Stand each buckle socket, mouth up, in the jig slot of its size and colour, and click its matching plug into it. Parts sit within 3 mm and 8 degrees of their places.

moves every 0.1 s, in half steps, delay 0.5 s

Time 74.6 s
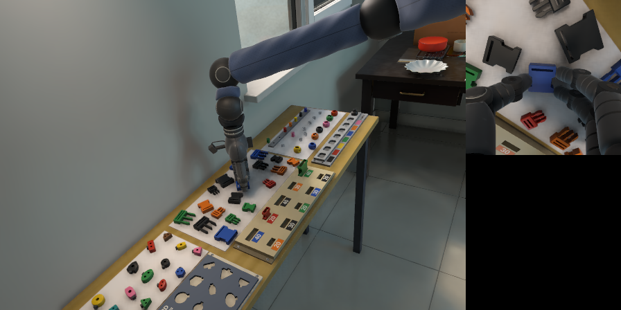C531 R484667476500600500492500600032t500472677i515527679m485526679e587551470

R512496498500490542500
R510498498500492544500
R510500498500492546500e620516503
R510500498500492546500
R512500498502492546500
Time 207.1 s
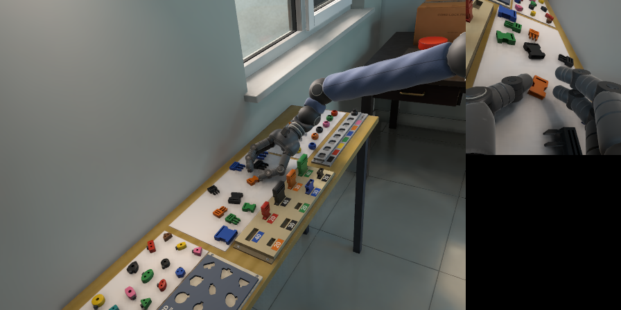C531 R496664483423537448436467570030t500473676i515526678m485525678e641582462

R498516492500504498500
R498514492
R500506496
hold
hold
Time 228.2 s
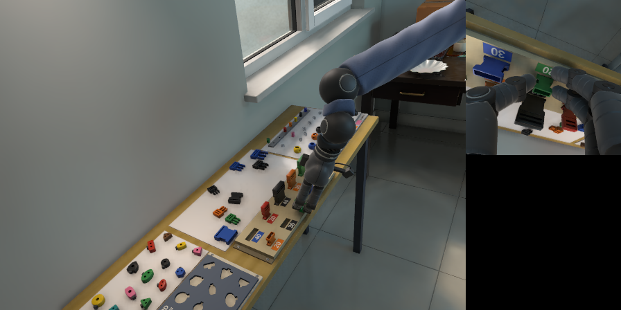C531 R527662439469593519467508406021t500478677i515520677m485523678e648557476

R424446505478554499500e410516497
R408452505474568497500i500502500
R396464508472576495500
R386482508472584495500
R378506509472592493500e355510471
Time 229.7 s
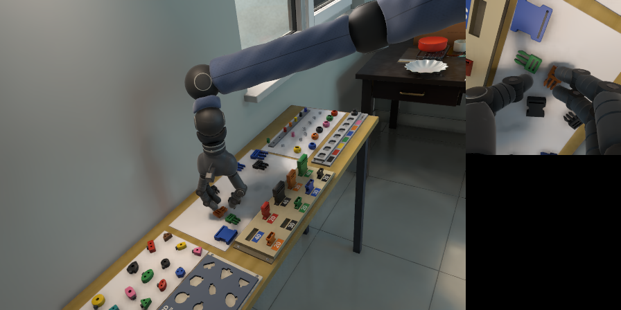C531 R467660443497600499405498532028t500474677i515525678m485525678e574555462

hold
R500498496
R500498498
R500498498
hold
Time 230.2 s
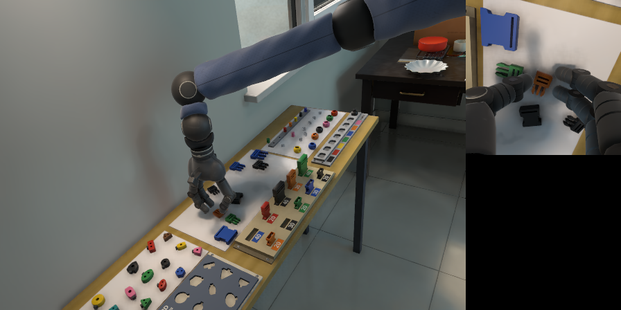C531 R462663443499600498411500546028t500474677i515525678m485525678e567551460

hold
R502508496502498502500e498500500
R504518496e498498500
R504518498e498494500
R502512498e494494498
R500506498e494498496
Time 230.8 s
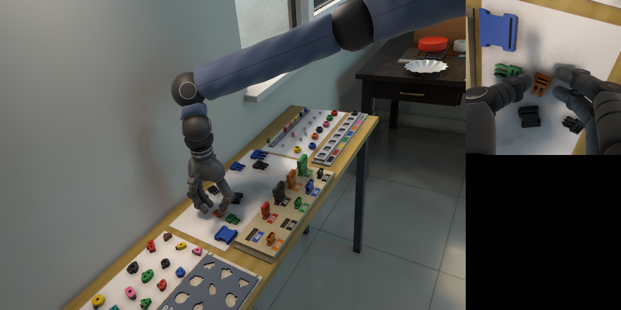C531 R462663443499600498411500546028t500474677i515525678m485525678e567552460

R500504496
hold
hold
Rt500504500i500496500m500496500
Ri500495500m500495500
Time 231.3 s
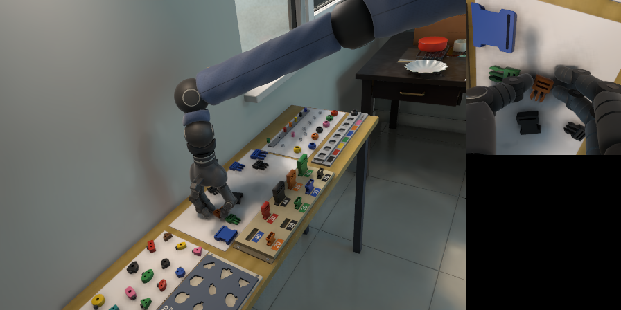C531 R463668443498600499411499545028t500474677i515525678m485525678e567550460

Rt500505500i500495500m500495500
Rt500499500i500495500m500499500
Rt500502499i500499499m500498499
R502500498t500504498i500499499m500496498
Rm500496499
Rt500504499
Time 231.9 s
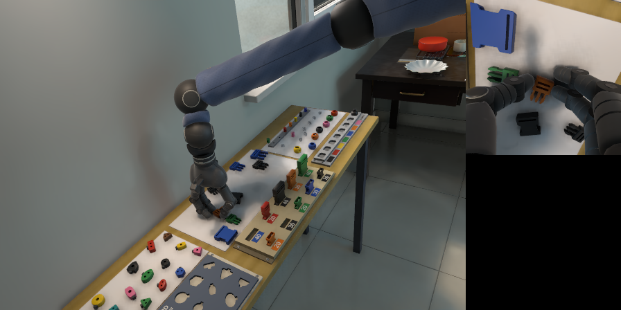C531 R462668443498600499411499545024t500476677i515522678m485523678e566550460

hold
hold
R500490498e494492500
R500482498500496500500e494476506
R500478500502478500500e490464508
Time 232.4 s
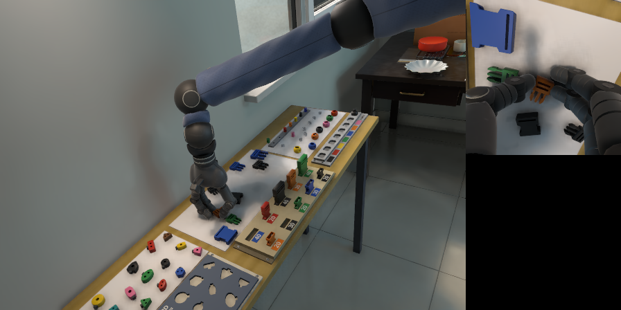C531 R462668443498600499411499545020t500477676i515519677m485522678e566550460

R500480504502458500500e488466506
R498488506500434500500e486470503
R498492510500414500500
R498494510502404500500
R498496510502402498500
R496498510502402498500e476468493
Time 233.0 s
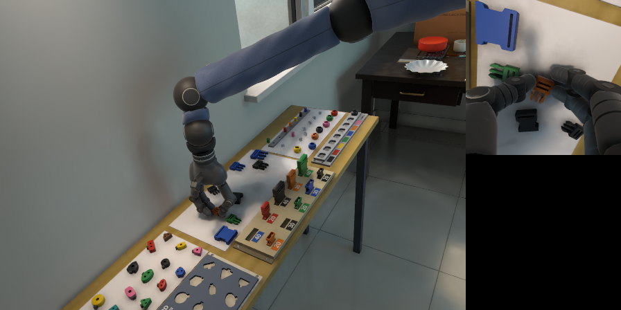C531 R462665443498600500408498539020t500478676i515519677m485522678e565545461

R496496508502400500500e474464495
R498498508502400500500e474468493
R498500508500402500500e474474491
R498500510500402500500e474472491
R498502510502402500500
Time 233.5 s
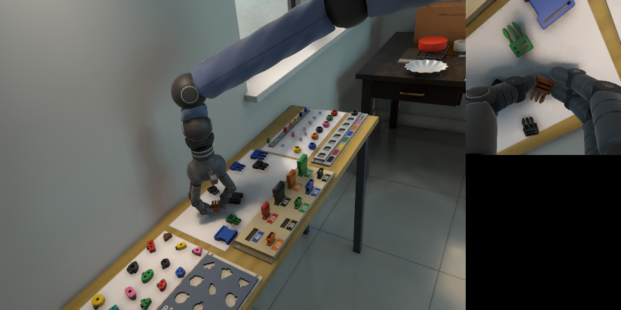C531 R462664447499600499407499462020t500478676i515519677m485522678e562537462

R496502510502400500500
R498504510502398498500
R498504510502400498500e467470481
R498502510500404498500e469470481
R498500508500422500500e477484487
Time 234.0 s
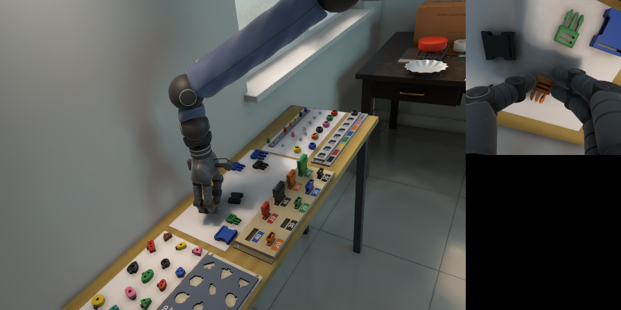C531 R461665450500600499475499403020t500478676i515519677m485522678e557527461

R500500506500448500500e490502492
R502498502500472500500
hold
hold
R500498496
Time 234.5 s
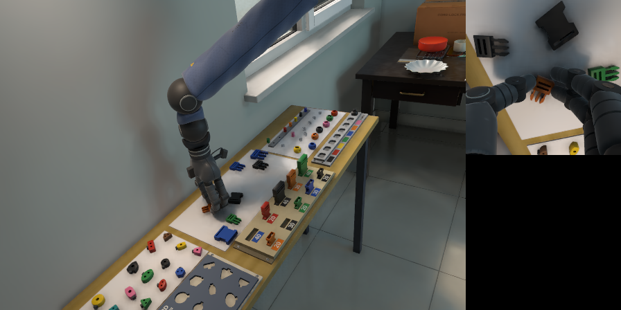C531 R460667453502600501564500423020t500478676i515519677m485522678e550518458

hold
hold
hold
R502496498
hold
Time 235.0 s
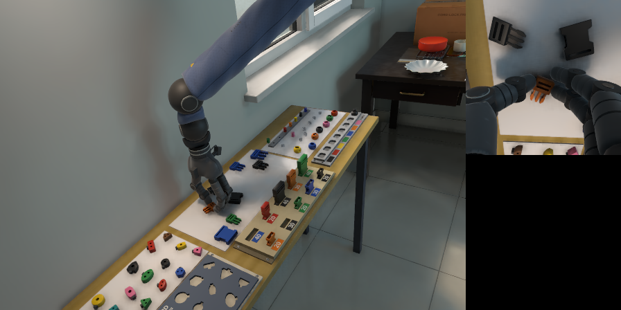C531 R460667455501600501581499442020t500478676i515519677m485522678e549517458

Rt500502500m500494498
R502496496
hold
Rm500497499
Rt500501500m500499500
R502494498t500499500i500501500m500501500
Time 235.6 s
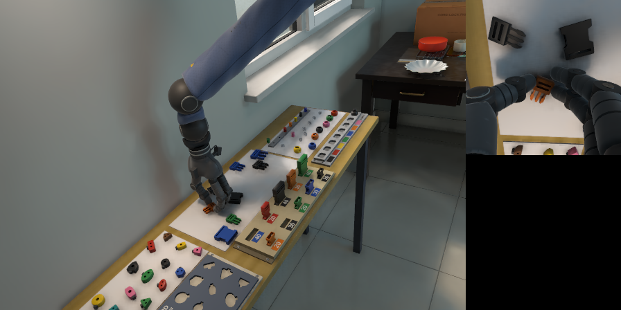C531 R460667454501600501581500441020t500478676i515519677m485522678e549517458

Rt500498500i500503500m500503500
R500492498500502500500t500497499i500504500m500504500
R500484498498514504500t500496499i500505500m500505500
R502472498494532508500i500505501m500503500
R506460498485556515500i500504501
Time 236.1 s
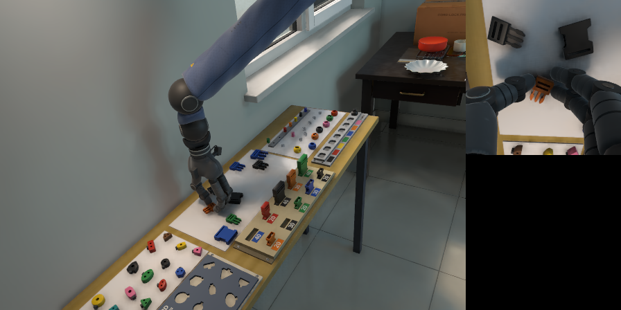C531 R460667454501600501581500441021t500477677i515519677m485522678e549517458

R504452498477578521500i500501500m500499499
R504448500469592521500t500503499i500497499m500496499
R504450498461596520500t500499500i500501500m500499500e616542552
R504466498455596516500t500503500i500498500m500498500e612554540
R504482498448594512500t500507499i500495499m500495499e607570528
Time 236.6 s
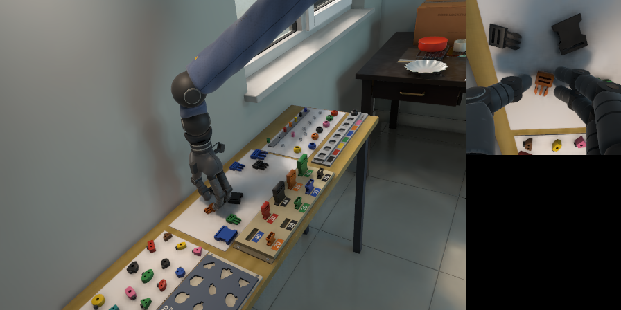C531 R460663454497600498570501428031t500472676i515525678m485527678e553517461

R504496500442592508500t500509497i500492498m500493498e601580516
R504502502438590504500t500498501i500502501m500502501
R504508500434586503500
R504514500430582499500
R506522500426576497500
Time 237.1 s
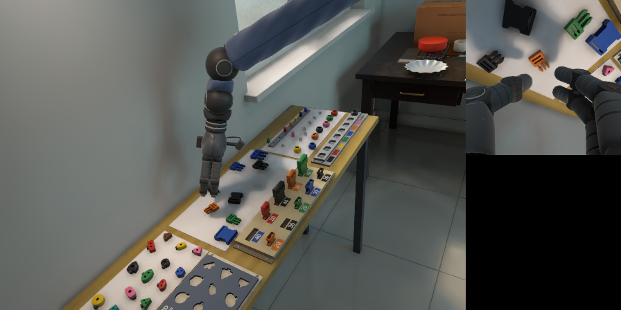C531 R460652453471593479492476403028t500474676i515524677m485525678e583525476

R504530498424570495500e559590474
R504534498422564491500
R502532498420560489500
R504534496417554487500
R504532496419546487500
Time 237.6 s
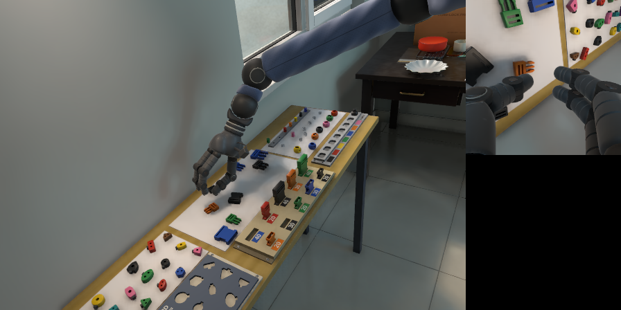C531 R460653454447575462433435466028t500474676i515524678m485525678e607546478

R502524496436534490500
R502516496458520494500
R502506494480510497500
hold
hold
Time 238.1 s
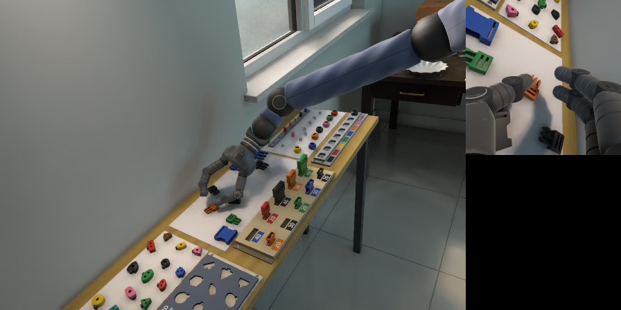C531 R461662453429550450429452553029t500474676i515525678m485525678e620570469

R504506498498496500500
R506516498496494500500
R504514498
R502506496500498500500
hold
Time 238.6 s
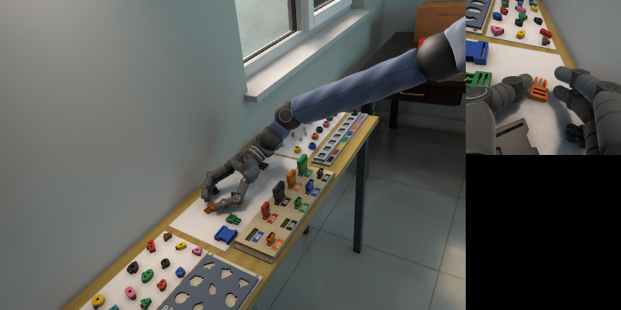C531 R461665453424540448436473572029t500474676i515525678m485525678e622581463

hold
Rt500503501i500495500m500495500
R500498498t500504501m500494500
Rt500505500i500494500m500494500
Rt500502499i500499499m500498499
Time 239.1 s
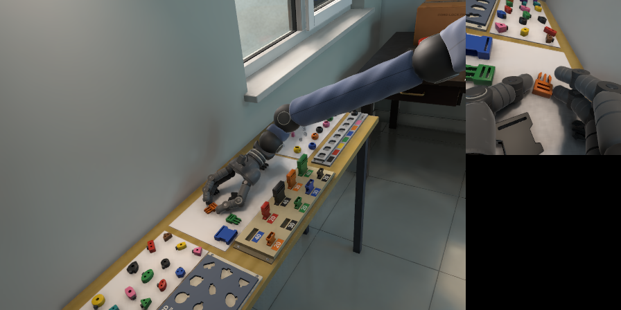C531 R462668453426539445434474571028t500474676i515525678m485525678e619581462

Rt500504498i500498499m500497498
hold
Rt500504499m500495499
hold
hold
R500488496
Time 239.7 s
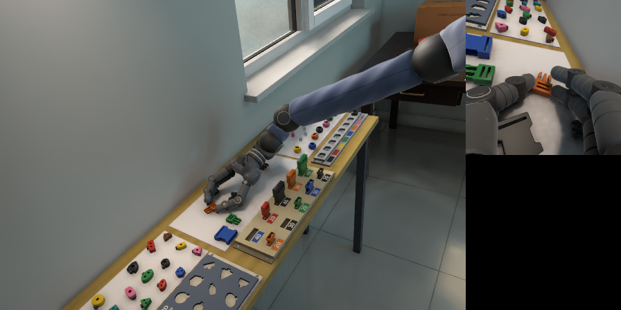C531 R462668453426539445434474571021t500477677i515519678m485522679e619581462

R502476494504498502500
R510456488514496503500t500502499e525474521
R519442477528492503500
R533436463550486506500
R544438448566478507500
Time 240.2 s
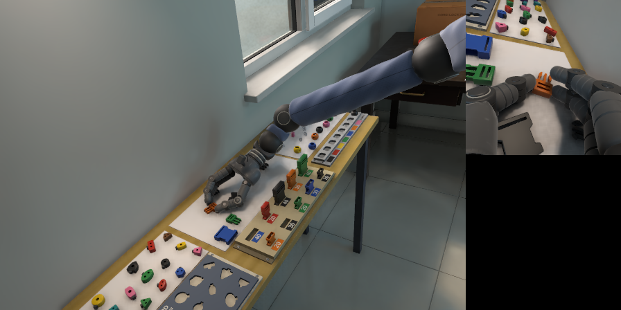C531 R462668453426539445434474570020t500478677i515518677m485522679e619581462

R548448442572472507500
R548462440574468503500
R550480440576464501500
R550490440574460497500
R550494438572456493500e483462517
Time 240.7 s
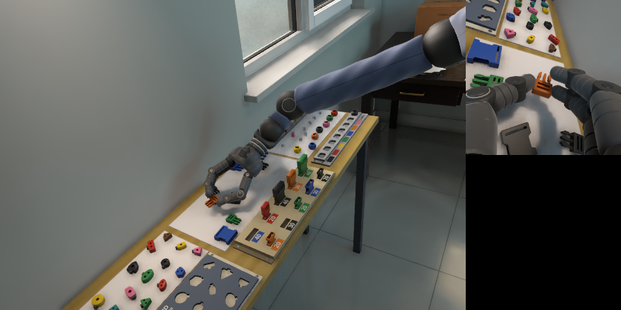C531 R465657449428548450431457559020t500478676i515518677m485522679e629572469

R548494438570454491500e469464515
R548494438568454487500
R548496436565452484500t500504499
R548496434565450478500
R548498436563450474500
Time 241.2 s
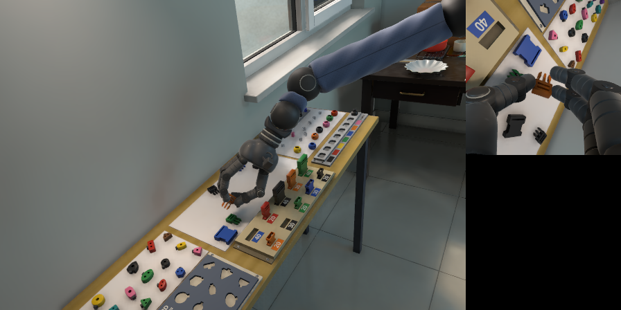C531 R480650434437573473425434495020t500478676i515518677m485522679e637558476

R544498440557452472500m500495498e379490489
R540500446549456472500e373490481
R529498461537468477500e389490480
R517498473523482483500e411482485
R507504486512492490500e442476494
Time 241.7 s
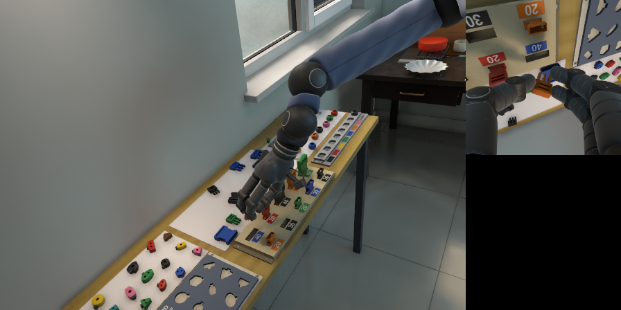C531 R494649418453588500438467429020t500478676i515518677m485522679e625551479

R502510494e470480499
R500510498t500502500
R498506498
Rt500503499
Rm500496499
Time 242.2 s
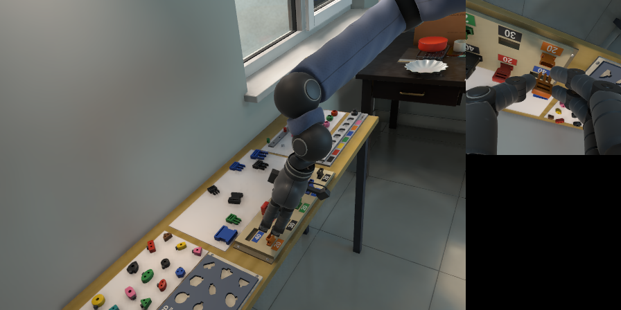C531 R504649407465591522466509406020t500478676i515518677m485522678e598548475

hold
hold
R502500496t500505498i500498499m500494498
R502504494502502496500t500506498m500493498e484492499
R502506494e472478497
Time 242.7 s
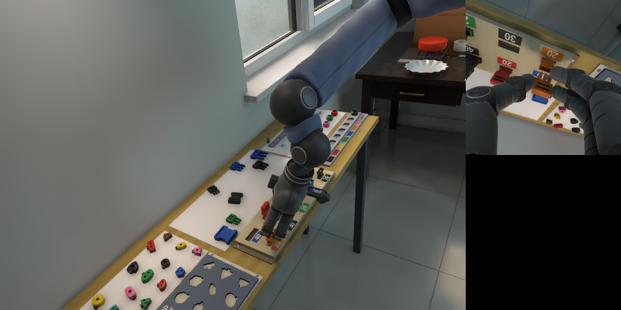C531 R504651407467592523467512406020t500477677i515518677m485522678e593546474

R498506494502500496500t500506498i500498499m500491497e478478501
R500506498t500505499i500499500m500492498e494488502
R502506498e504500502
R502508498e508504502
R500508496e506504502
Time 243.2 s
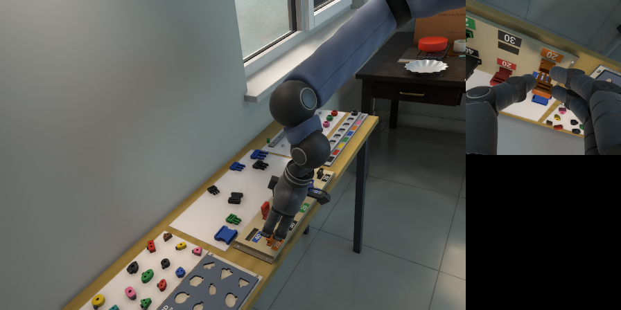C531 R504652407468592523467512407019t500479676i515517677m485522678e591546474

R500508496
R500508496
R502508496
R502508496
R502508498
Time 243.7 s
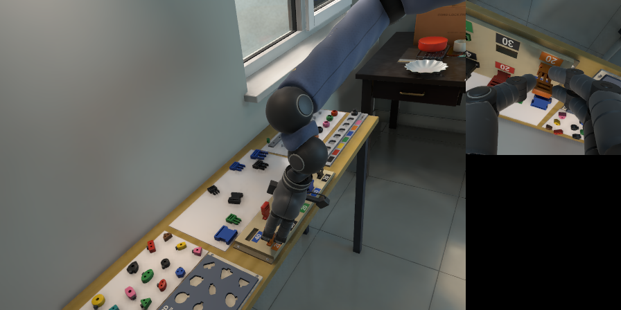C531 R504655407470592524467513407018t500479677i515516676m485522679e588543473

R500508498
R500508498
R500508496
R500496498t500507498i500498500m500491497
Rt500507497
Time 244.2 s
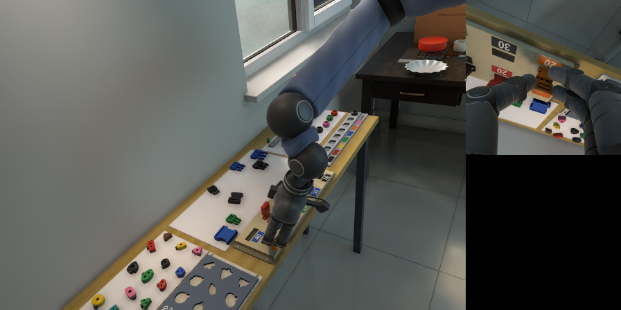C531 R504658406470592524467513407018t500479677i515516676m485522679e588545473

hold
hold
hold
hold
R502500496t500504499i500502500m500492498
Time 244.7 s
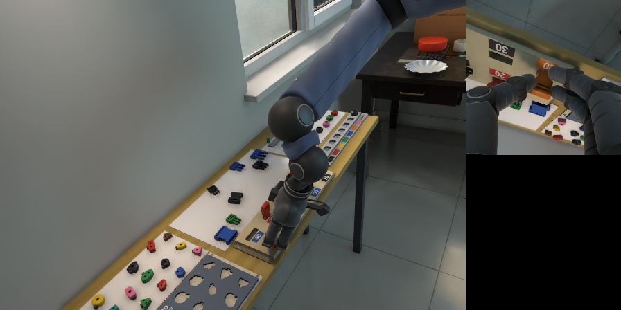C531 R504659406470592524467513407018t500478677i515516677m485522678e589546473

R502502496
hold
R500502498t500507498i500499500m500492497
Rt500508497i500498499m500491497
Rt500510497i500497499m500490497
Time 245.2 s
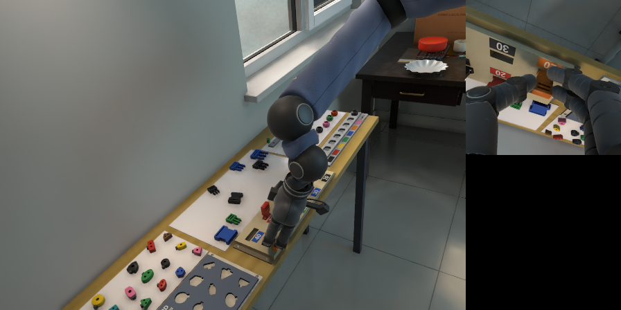C531 R504659407470592524467513407016t500479676i515514676m485522678e589546473

Rt500508497m500492497
R500498496t500502499i500500501m500497499
Rt500499500i500503501m500501500
R500496498t500497500i500504500m500502500
R500494498t500497500i500505500m500503500
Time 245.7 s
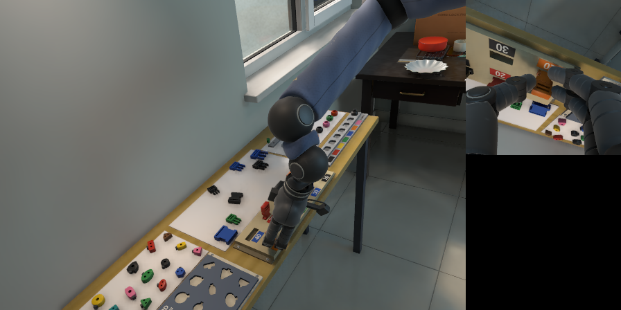C531 R504660407470592524467513407017t500479676i515514676m485521678e589546473

R502486498t500497500i500504500m500503500
R502476498i500505501m500501500
R498462498500502500500i500505501
R494454502498504500500i500505501e496468510
R481452519492512498500e489438514
R461458539486522495500i500502501e491434516
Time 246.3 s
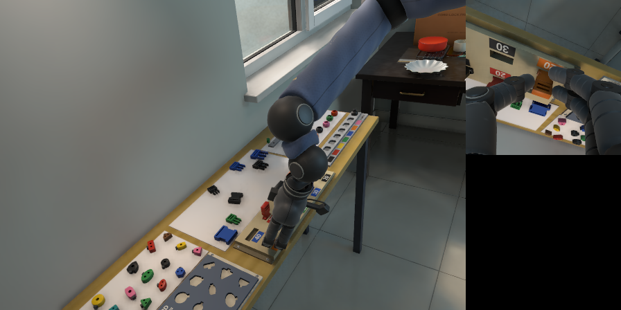C531 R504659407470592524467513407022t500476676i515517676m485524678e589546473

R440478558478532491500e498460510
R429502573474540489500e498488502
R423524581475546487500e482508491
R421540579475546485500e463520479
R425548575479544485500
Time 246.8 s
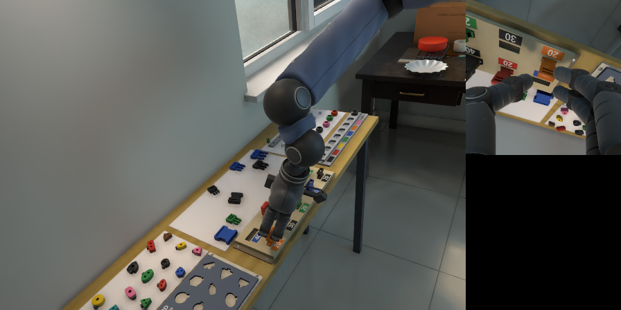C531 R502650409471593523463511408028t500474676i515524677m485525678e587538475

R433548569483540487500
R452538548488530490500
R471524529494518494500
R488510510500508498500
R498500502
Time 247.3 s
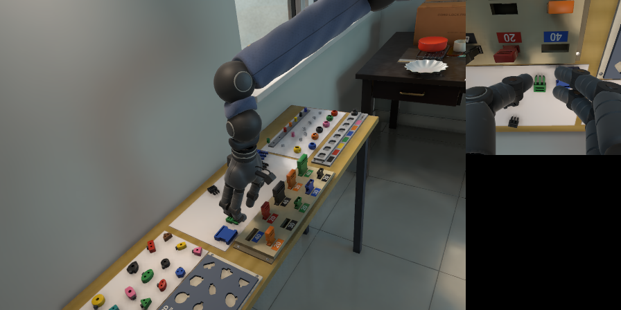C531 R483653428489599509432499427029t500474676i515525678m485525678e581534473

hold
hold
R500498496
hold
R500498496
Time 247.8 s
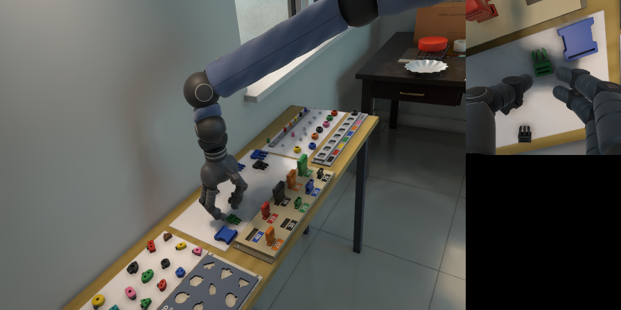C531 R472663440499600500416499446029t500474676i515525678m485525678e571539467

R500498496
hold
hold
R500508498
R500518498
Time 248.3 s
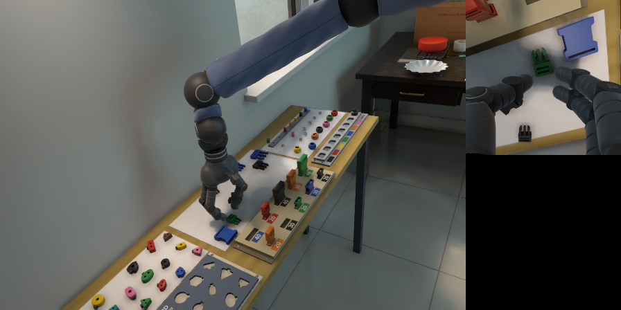C531 R472663440499600500416499445029t500474676i515525678m485525678e571540467

R500518498
R498512498
R500508498
R502504498
hold
Rt500504500i500496500m500496500
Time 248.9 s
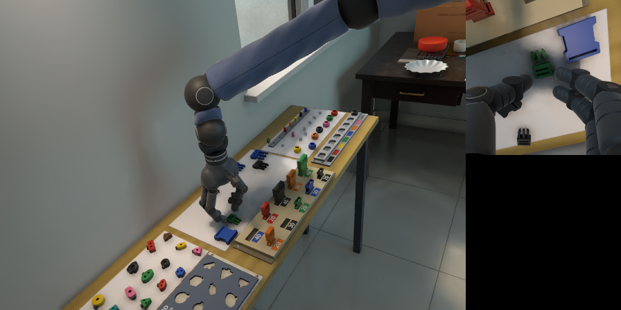C531 R471665440499600500416499445029t500474676i515525678m485525678e570541466

Ri500495500m500495500
Rt500504500i500495500m500495500
Rt500499500i500499500m500495500
Rt500501500i500498500m500499500
Rt500504499i500496499m500499499
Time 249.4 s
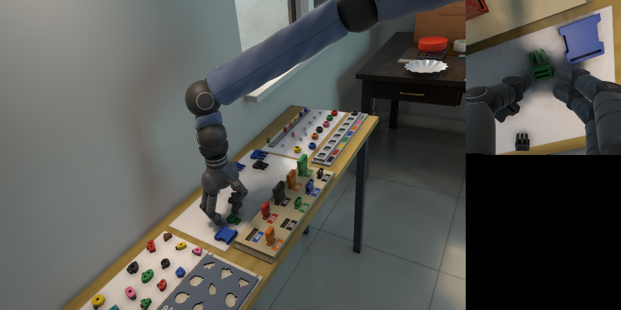C531 R471668440499600501416499445028t500474676i515525678m485525678e570542465

hold
Rt500505499m500499500
Rm500499500
hold
hold
R502494498
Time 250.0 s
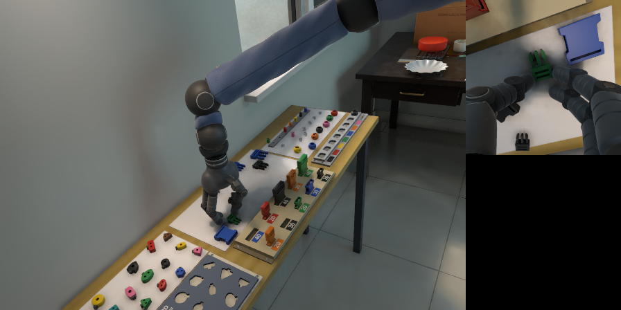C531 R471668440499600500416499445021t500476677i515522678m485519678e570542465

R502488498500504500500
R504486498500516500500t500503499i500495498
R506490500500532500500e504504502
R510496504500556500500e510512502
R512498506500576500500e514522499
R516500505500586500500e518528497
R516500505500590500500e516522499
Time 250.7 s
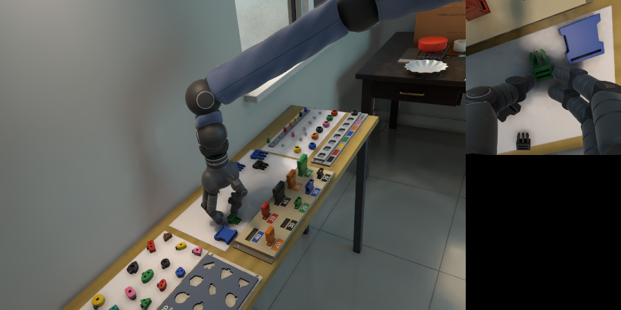C531 R471667440499600500416499446019t500478677i515522679m485518677e570542465

R514502505500586500500e508502504
R514504505502576500500e504502502
R510500504502556500500e506508500
R508500500500536500500e506512498
R502498498500518500500e502506498
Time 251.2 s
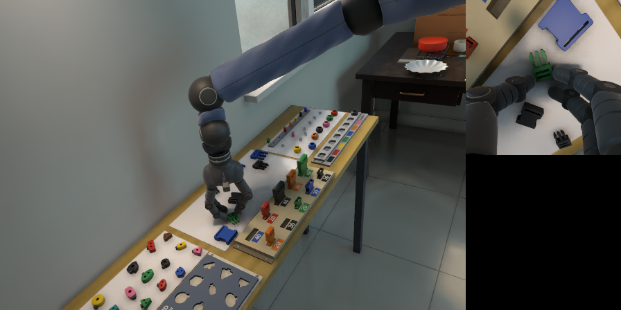C531 R474666441499600501400499500020t500478677i515522678m485518677e574546466

hold
hold
hold
hold
R502496498
